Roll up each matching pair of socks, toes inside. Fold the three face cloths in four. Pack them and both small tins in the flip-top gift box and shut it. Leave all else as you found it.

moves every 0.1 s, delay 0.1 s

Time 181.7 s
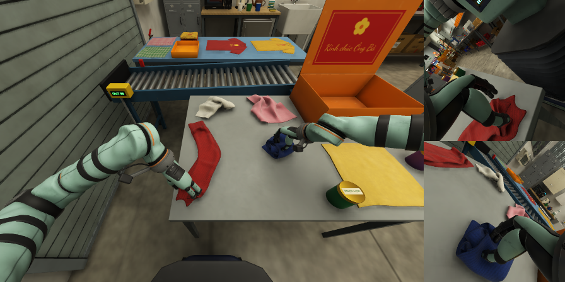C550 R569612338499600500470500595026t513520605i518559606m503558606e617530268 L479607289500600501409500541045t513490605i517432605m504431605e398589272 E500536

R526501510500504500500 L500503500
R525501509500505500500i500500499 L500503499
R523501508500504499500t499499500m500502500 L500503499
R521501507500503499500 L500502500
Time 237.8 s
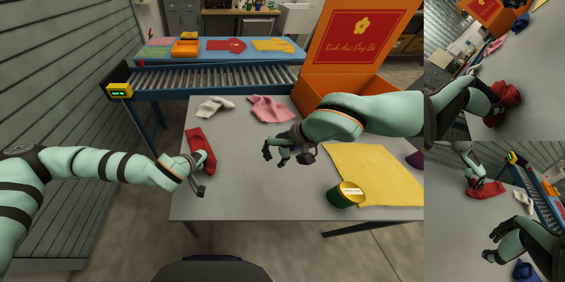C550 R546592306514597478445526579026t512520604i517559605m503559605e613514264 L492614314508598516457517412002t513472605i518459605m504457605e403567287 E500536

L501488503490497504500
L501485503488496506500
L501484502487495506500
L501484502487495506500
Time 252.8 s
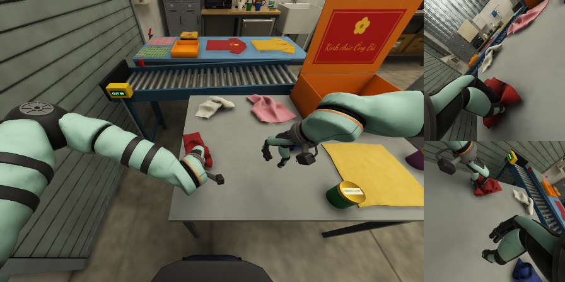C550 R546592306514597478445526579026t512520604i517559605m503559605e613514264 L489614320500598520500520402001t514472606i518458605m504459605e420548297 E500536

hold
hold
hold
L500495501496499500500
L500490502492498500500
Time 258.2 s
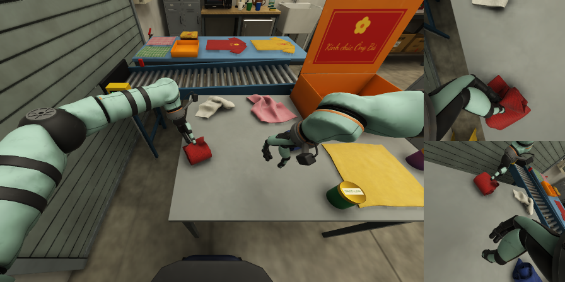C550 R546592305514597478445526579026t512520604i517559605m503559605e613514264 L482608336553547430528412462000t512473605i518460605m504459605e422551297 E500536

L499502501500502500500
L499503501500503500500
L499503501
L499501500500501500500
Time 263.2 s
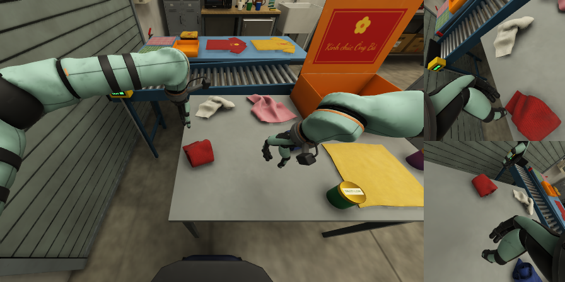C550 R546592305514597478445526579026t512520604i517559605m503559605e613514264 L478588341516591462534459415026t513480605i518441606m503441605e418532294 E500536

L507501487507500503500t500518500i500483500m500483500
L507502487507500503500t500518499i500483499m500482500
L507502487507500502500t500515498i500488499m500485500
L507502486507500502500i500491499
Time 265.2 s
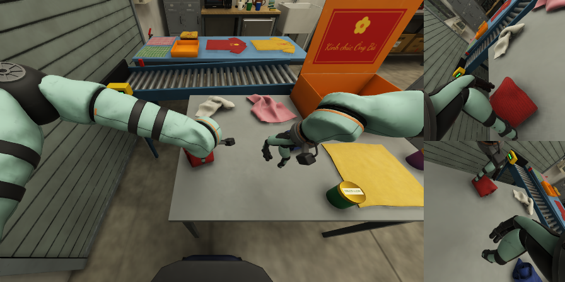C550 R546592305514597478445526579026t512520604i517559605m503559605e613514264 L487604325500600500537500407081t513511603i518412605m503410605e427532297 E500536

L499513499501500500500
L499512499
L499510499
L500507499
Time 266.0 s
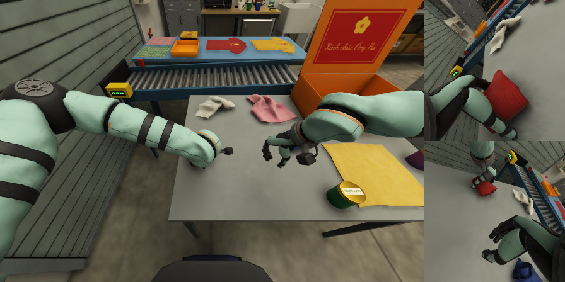C550 R546592305514597478445526579026t512520604i517559605m503559605e613514264 L487613325500600501537501407081t513511603i518412605m503410605e429538298 E500536

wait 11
L499500499t500492501i500504501m500503500
L499501500t500486501i500509501m500509500
L499501500t500485501i500511500m500512500
L499500500t500487500m500512500
L499500500t500487500i500504498m500512500
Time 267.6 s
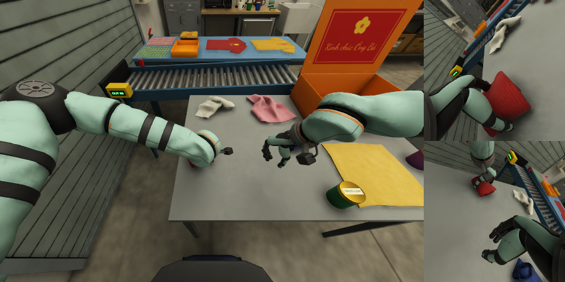C550 R546592305514597478445526579026t512520604i517559605m503559605e613514264 L487614325500600501537501407066t513498604i517421607m503418605e429538298 E500536

L499499500t500486500i500507499m500512500
L498499500t500488500i500512500m500512500
L498499501t500496500i500512500m500512500
Lt500497500i500511500m500505500
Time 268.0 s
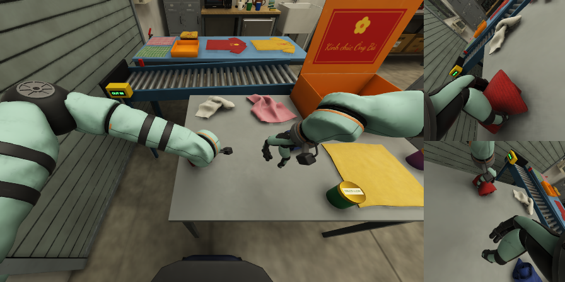C550 R546592305514597478445526579026t512520604i517559605m503559605e613514264 L487614326500600501537501407040t513484605i518430605m503433605e428539298 E500536

L499499501t500497500i500505500m500505500
L499499501i500505500
L499499501t500499500i500501500m500501500
L498499501t502484496i500511498m500506498
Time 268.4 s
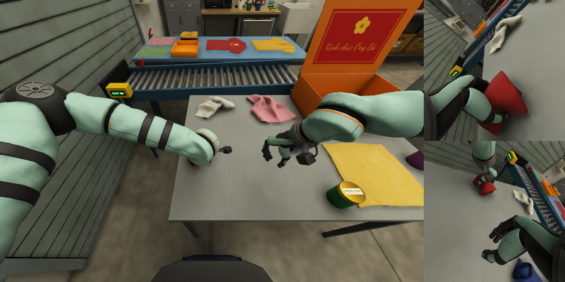C550 R546592306514597478445526579026t512520604i517559605m503559605e613514264 L487614327500600501537501407033t512484605i518438606m503439606e428539298 E500536

Lt503470490i500520494m500511496
L499499500t504468488i499521493m501512496
L499498501t502480493i499514496m501508498
L499498501t502489497i499510498m500504500
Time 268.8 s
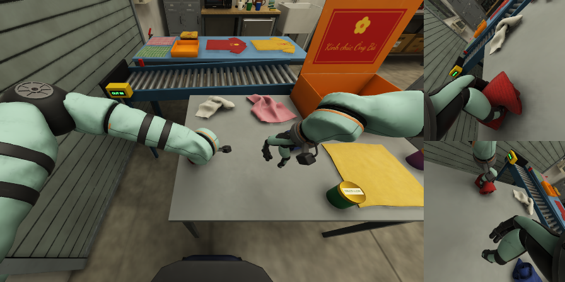C550 R546592305514597478445526579026t512520604i517559605m503559605e613514264 L486614327500600501537501407015t513473602i518445604m503445604e428539298 E500536

Lt501492499i500507499
L498499500t501494499i500506499
Lt501495499i500505499
L499499500t501496499i500504499m500503500
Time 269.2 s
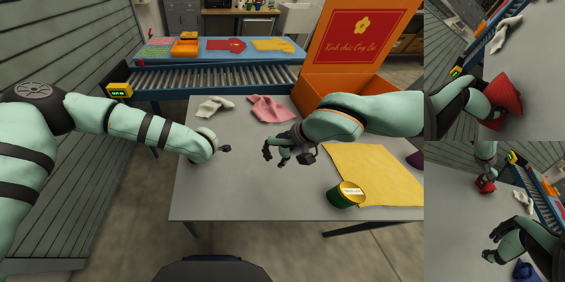C550 R546592305514597478445526579026t512520604i517559605m503559605e613514264 L486614328500600501537501407016t512475604i517445605m503446605e427539298 E500536

Lt501497499i500503499m500502500
Lt501497500
Lt500497500i500502500
Lt500497500m500501500
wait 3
L499498500498500499500t500497499
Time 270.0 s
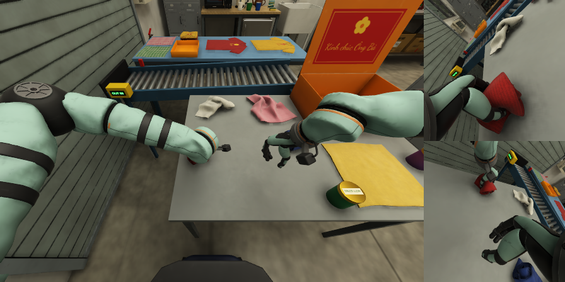C550 R546592306514597478445526579026t512520604i517559605m503559605e613514264 L486614328500600501537501407020t512478605i518445606m503446606e427539298 E500536

L499498501496500498500
L498498501494499498500
L498497501493499497500
L498497502493499496500
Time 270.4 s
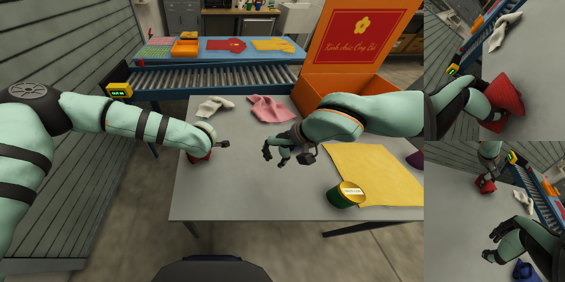C550 R546592305514597478445526579026t512520604i517559605m503559605e613514264 L486613329502600494538494408021t512479605i518445606m503446606e426539298 E500536

L499497502492499496500
L498496502491499496500
L498496501491499496500
L498497502491498496500
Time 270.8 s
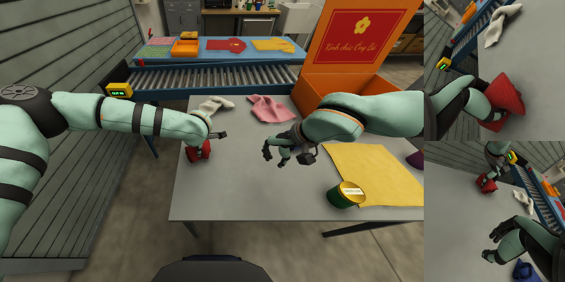C550 R546592305514597478445526579026t512520604i517559605m503559605e613514264 L486612329508598482539480410020t512479605i518445606m503446606e423540297 E500536

L498497502491498496500
L498497502491499496500
L498497502492499496500
L499497502492499496500
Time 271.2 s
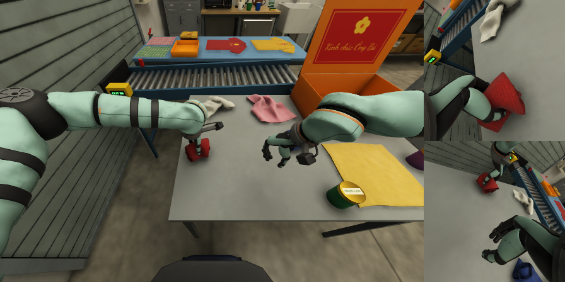C550 R546592305514597478445526579026t512520604i517559605m503559605e613514264 L485612330515594468539465415020t512479604i518445606m503446606e421541297 E500536

L498497501492499496500t501497500
L498497501491499496500
L498497502491499495500
L498498503491499495500
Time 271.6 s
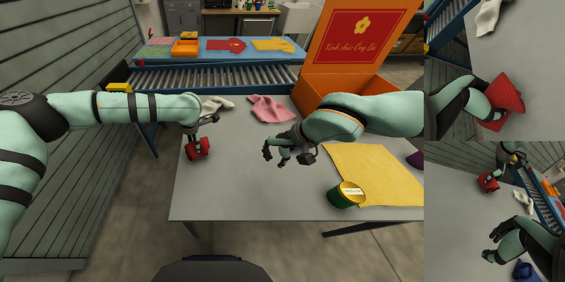C550 R546592305514597478445526579026t512520604i517559605m503559605e613514264 L485611331520589458538454420020t512479605i518445606m503446606e420542296 E500536

L498497503491499495500
L498497502491499495500
L498498502491499496500
L498498502492499496500
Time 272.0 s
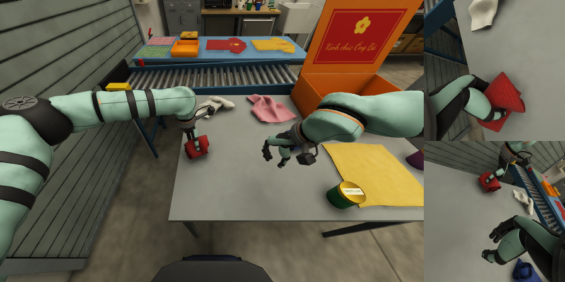C550 R546592305514597478445526579026t512520604i517559605m503559605e613514264 L485610332528579445535439429020t512478605i518446606m503446606e420545296 E500536

L498498501494500496500
L498498500495500497500
L499498500496500498500
L499498500498500499500
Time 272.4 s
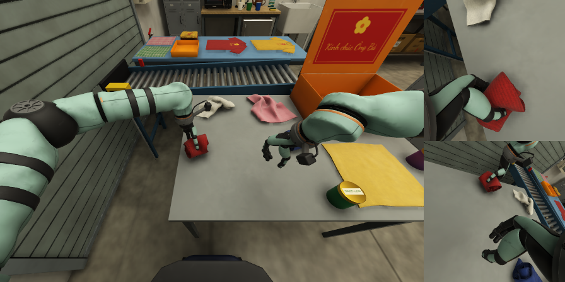C550 R546592305514597478445526579026t512520604i517559605m503559605e613514264 L484610333532572438532430436020t512478605i518446606m503446606e421547297 E500536

hold
hold
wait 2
L501499493499502500500
L501499487497504499500
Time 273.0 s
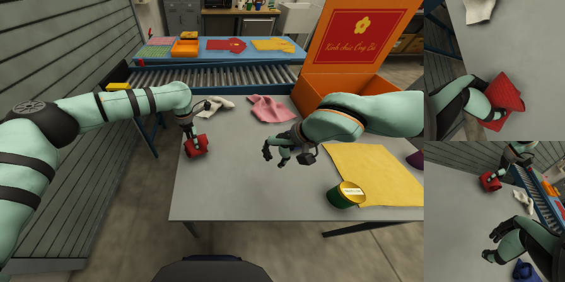C550 R546592305514597478445526579026t512520604i517559605m503559605e613514264 L484610333532571437531429437020t512478605i518446606m503446606e421547297 E500536

L501499484496505498500
L502499481496506498500
L502499479496507498500
L501500478495507498500
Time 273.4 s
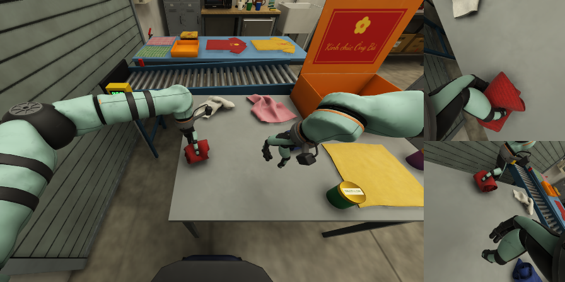C550 R546592305514597478445526579026t512520604i517559605m503559605e613514264 L485610325528566431524425438020t513478605i518446606m503446606e419548296 E500536

L501500478495507499500
L502499478496507499500
L502499478497507499500
L501499478498507499500
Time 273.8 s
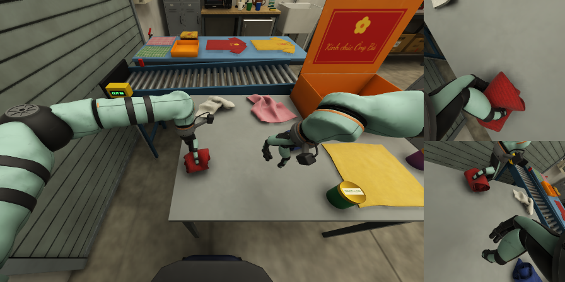C550 R546592305514597478445526579026t512520604i517559605m503559605e613514264 L486610317522562425517422440020t513478605i518446606m503446606e418549296 E500536

L500499477498507500500
L500499476497507500500
L501499476497507499500
L501499476498507499500
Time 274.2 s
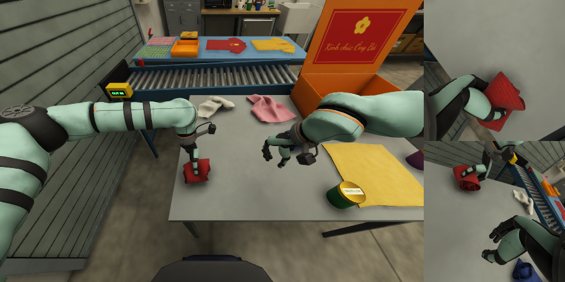C550 R546592305514597478445526579026t512520604i517559605m503559605e613514264 L486610306513559420510419442020t513478605i518446606m503446606e416549295 E500536

L501499478498506500500
L500499480498505500500
L500499484498505500500
L500499488499504500500
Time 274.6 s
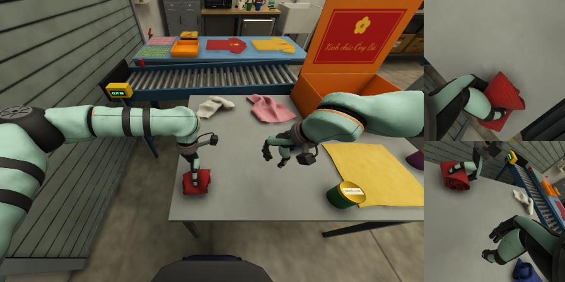C550 R546592305514597478445526579026t512520604i517559605m503559605e613514264 L486610296506557418504418443020t513478605i518446606m503446606e415549295 E500536

L500499493
hold
L499498499499500500500
hold
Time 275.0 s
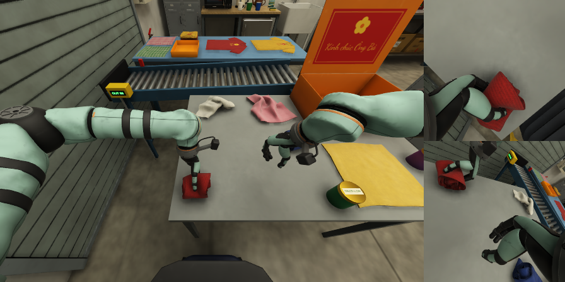C550 R546592305514597478445526579026t512520604i517559605m503559605e613514264 L486611294504556417503417444020t513478605i518446606m503446606e415549295 E500536

hold
L500499499
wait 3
L499498498t500499500i500499500m500499500
L499497498t500507500i500492500m500491500
L500496498t500514500i500484500m500484500
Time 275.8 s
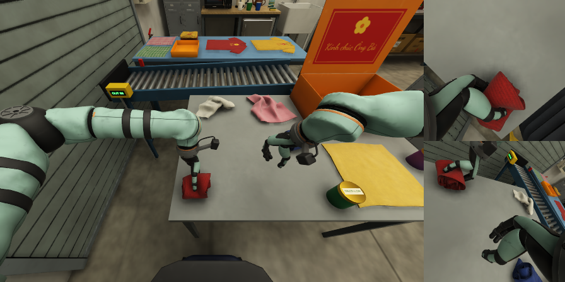C550 R546592305514597478445526579026t512520604i517559605m503559605e613514264 L486610294504556417503417444020t513478605i518445606m503446606e415549295 E500536

L500496498t500514499i500485499m500484499
L500496497t500510499i500490499
L499495497
L499496498t500502500m500496500
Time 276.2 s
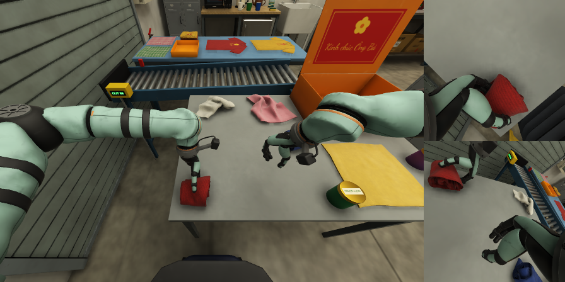C550 R546592305514597478445526579026t512520604i517559605m503559605e613514264 L486609293504556417503417444050t513492604i518429605m503430605e415548295 E500536

L500496498
L500496497m500499500
L499496497
L499496498m500501500
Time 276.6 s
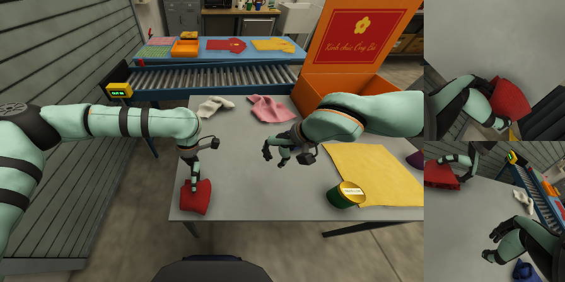C550 R546592305514597478445526579026t512520604i517559605m503559605e613514264 L486608293504556417503417444055t513494604i518427605m503427605e415547295 E500536

hold
L500498498
hold
hold
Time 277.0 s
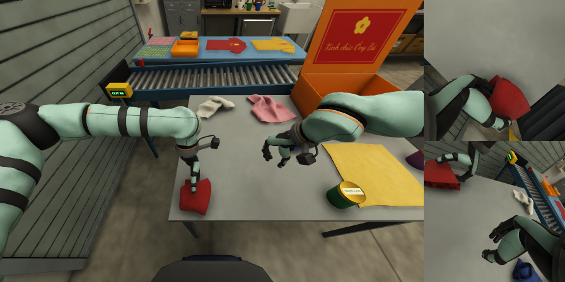C550 R546592305514597478445526579026t512520604i517559605m503559605e613514264 L486607292504556417503417444054t513494604i518427605m503427605e415546295 E500536

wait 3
L499497510
L498494520501500499500e503503501
L498492520504500500500
L498491517506499500500
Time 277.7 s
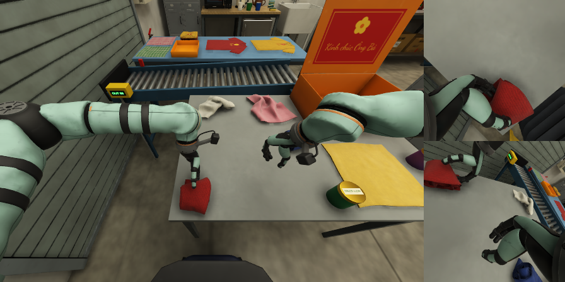C550 R546592306514597478445526579026t512520604i517559605m503559605e613514264 L486606297504556417502417444054t513494604i518427605m503427605e415547295 E500536

L499488514509500500500
L499485513511500501500
L499483513513501501500
L499481513514502500500
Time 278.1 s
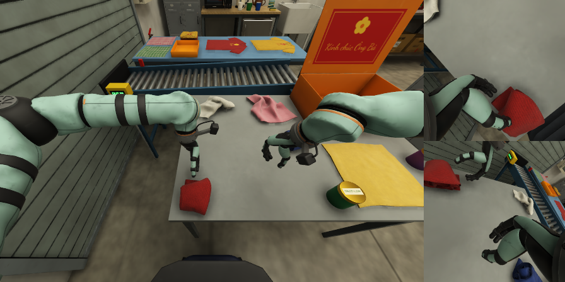C550 R546592305514597478445526579026t512520604i517559605m503559605e613514264 L486602304504566425503425434054t513494604i518427605m503427605e415543295 E500536

L499479512515502500500
L499479512516502501500
L499482509514503501500
L499485506511502500500
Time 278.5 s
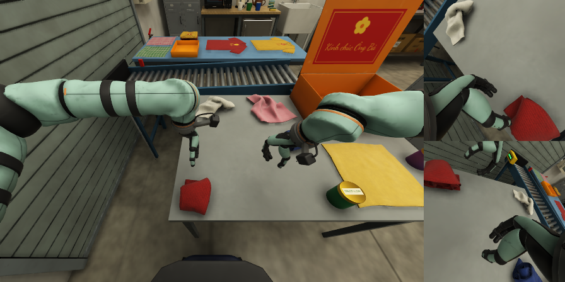C550 R546592305514597478445526579026t512520604i517559605m503559605e613514264 L485595310502579439502439421054t513494604i518427605m503427605e414536294 E500536

L499491503506501500500
hold
L500499500
hold
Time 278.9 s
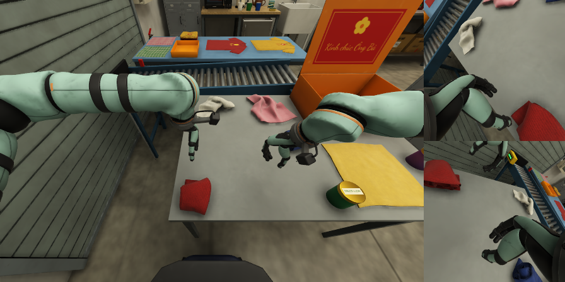C550 R546592306514597478445526579026t512520604i517559605m503559605e613514264 L485591313500587450500450413054t513494604i518427605m503427605e413533293 E500536

R500498499t500497500i500503500m500503500 L498498499t500497500i500504500m500503500
R502493502501503500500t500492500i500508500m500508500 L492495500502504499500t500495500m500501500
R505487505501505500500t500491500i500508500m500508500 L485492501504508498500t501482499i500512500m500506500
R507482507501507500500m500506500 L479491502505511498500t500497500i500502500m500503500
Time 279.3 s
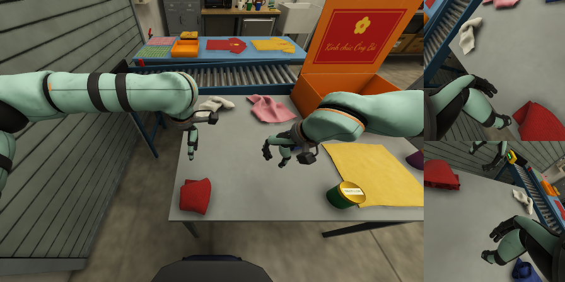C550 R546591306514597479446525580032t512517604i517562605m503562605e613514263 L484590314499587451498451413050t513492604i518430605m503429605e412533292 E500536

R509480508502508500500 L475489503506513498500t501488498i500508499m500506499
R510478510502509500500 L472488504506514498500t499506500i500497500m500501500
R511476511502510500500 L471487504506516498500
R512476511502510500500 L469487504507517498500m500498501
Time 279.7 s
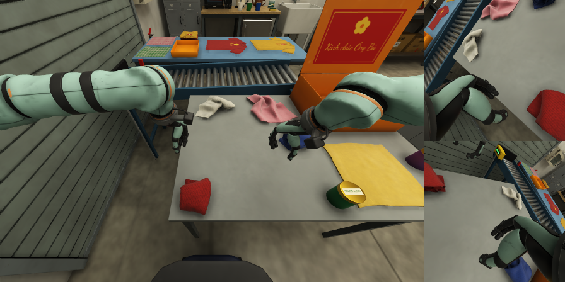C550 R550583310511597479456523587044t512511604i517567605m503568606e615513259 L474586316494591460479459411033t513482604i518437605m503434605e401535287 E500536

R512476511502510500500 L469486504507516498500e472508479
R512476511502510501500 L470487504507516498500t500501500
R511477510502510501500 L471488504507515498500
R510479509502509500500 L473488503506514498500
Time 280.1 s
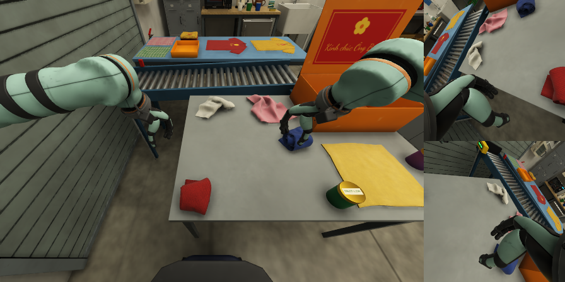C550 R556573316506598481470520593044t512511604i517567605m503568606e617511256 L460581319489595472456470415044t512489604i518433605m503432606e388537277 E500536

R509481508502508500500 L477489502505512498500
R507484507502506500500 L482492502504510499500
R506488505501505500500 L486493501503508499500
L492495500
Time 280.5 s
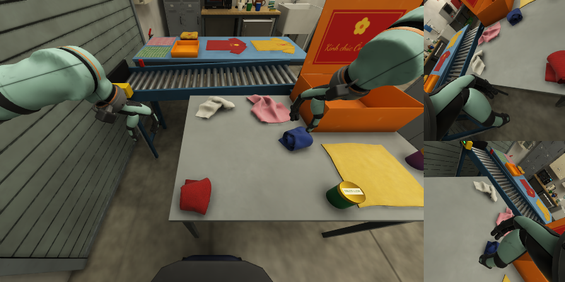C550 R559566320503598482480518596044t512511604i517567605m503568606e617510254 L451577320488598482441478422044t512489604i518433605m503432606e381538269 E500536

R501497499 L498498500
R500498499
hold
hold
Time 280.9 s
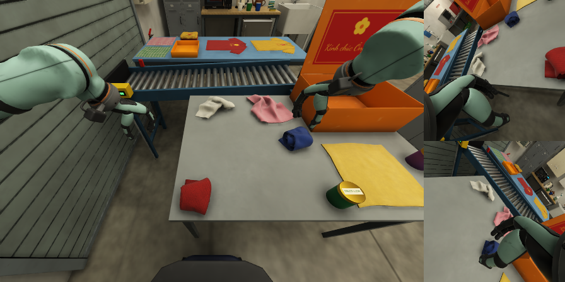C550 R560564321503598483483518597044t512511604i517567605m503568606e617510254 L448577321487598484437480425044t512489604i518433605m503432606e380538267 E500536

hold
hold
R501499498
hold
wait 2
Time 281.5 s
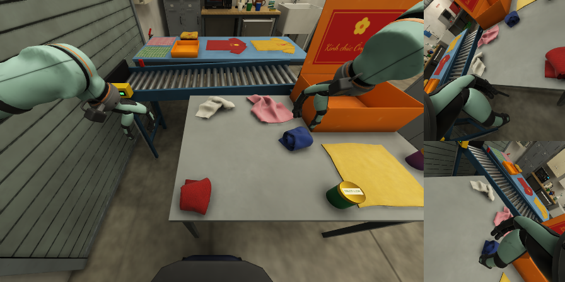C550 R560564321503598483483518597044t512511604i517567605m503568606e617510254 L448577321487598484437480425044t512489604i518433605m503432606e380538267 E500536

B501496500
B504484500
B508470500
B511458500
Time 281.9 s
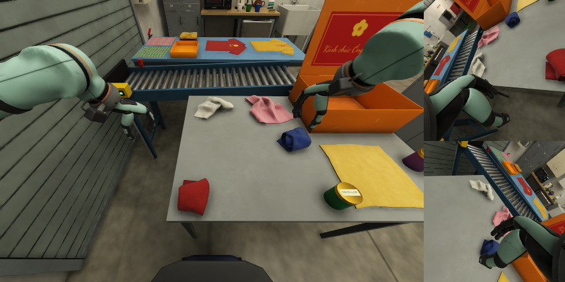C550 R561563321504598483483518597044t512511604i517567605m503568606e618510254 L449577321488598484437480425044t512489604i518433605m503432606e381538267 E500536

B513452500
R503500500500500500500 B513452500
B511459500
B507472500
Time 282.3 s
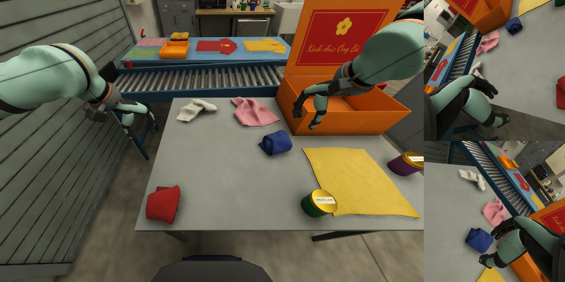C550 R560564321503598482483518597044t512511604i517567605m503568606e613510253 L447576321487598484437479425044t512489604i518433605m503432606e376538266 E500536

hold
hold
hold
hold
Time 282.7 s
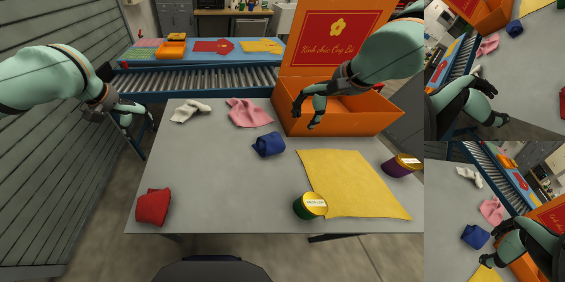C550 R560564320504598483483518597044t512511604i517567605m503568606e617510254 L447576321487598484437480425044t512489604i518433605m503432606e379538266 E500536

hold
hold
hold
hold
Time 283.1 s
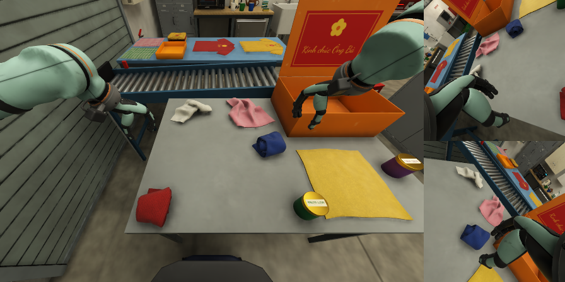C550 R560564321503598482483518597044t512511604i517567605m503568606e616510254 L448576321487598484437479425044t512489604i518433605m503432606e379538267 E500536

hold
hold
hold
R499499499500501501500
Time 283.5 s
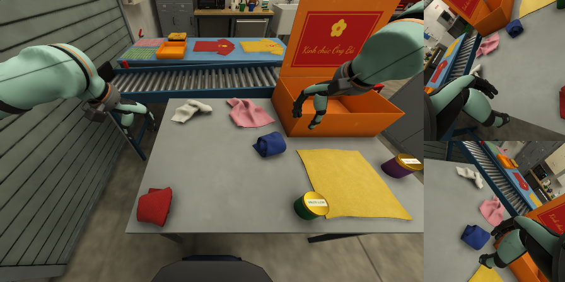C550 R560564321503598483483518597044t512511604i517567605m503568606e617510254 L448577321487598484437480425044t512489604i518433605m503432606e380538267 E500536

R495499498498502504500
R489500498496504508500
R484500498495506513500e497499505
R479499497493509517500e496498505
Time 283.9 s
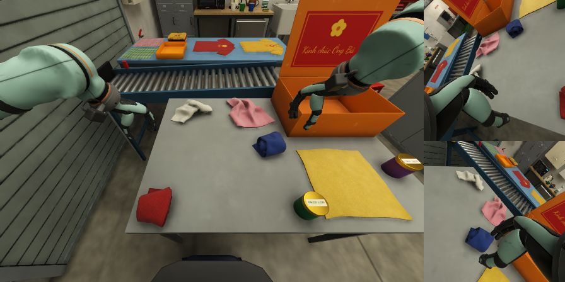C550 R558564320497598480485520597044t512511604i517567605m503568606e617510255 L448576321487598484437480425044t512489604i518433605m503432606e380538267 E500536

R473497498491512521500e495499508
R469494500488515525500e494500510
R466490502485519528500e494500510
R465486506483523531500e493501511
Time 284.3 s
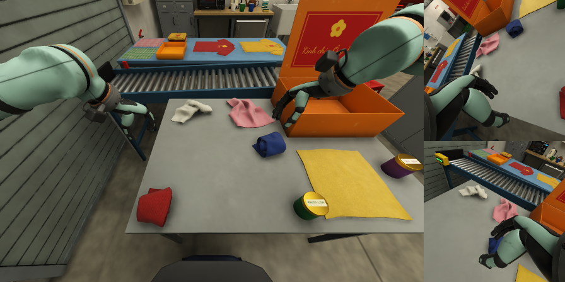C550 R543563320457585469497533594044t512511604i517567605m503568606e615510257 L448577321487598484437480425044t512489604i518433605m503432606e380538267 E500536

R465481512480527534500e493501512
R466476518477530537500e492501513
R471473526474534539500e492502513
R479472535471538540500e492504514
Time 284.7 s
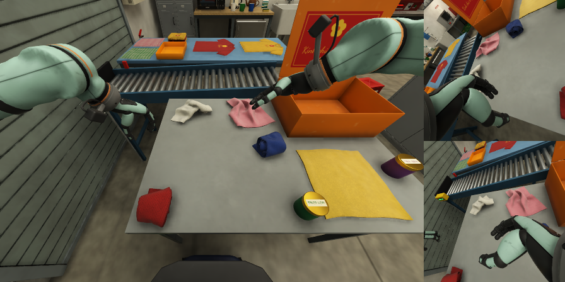C550 R526553327411540477509564577044t512511604i517567605m503568606e612509262 L448577321487598484437480425044t512489604i518433605m503432606e380538267 E500536

R488473543469540541500e491503514
R499475550467542543500e490504515
R511480557464545545500e490506516
R521484560463548547500
